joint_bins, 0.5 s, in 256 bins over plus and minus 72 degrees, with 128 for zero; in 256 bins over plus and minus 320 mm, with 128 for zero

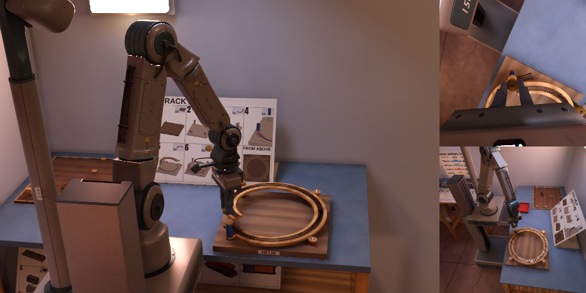R joints 10 14 -25 140 14 28 -168, 322 -166 124, -1 1 -100, 85 53 0, 23. Torso joints 593. Base. Camera -1141 -486 1039, 88 20 -44, 20 -98 -5

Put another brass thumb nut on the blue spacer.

129 129 128 128 129 128 125 0 128 128 128 128
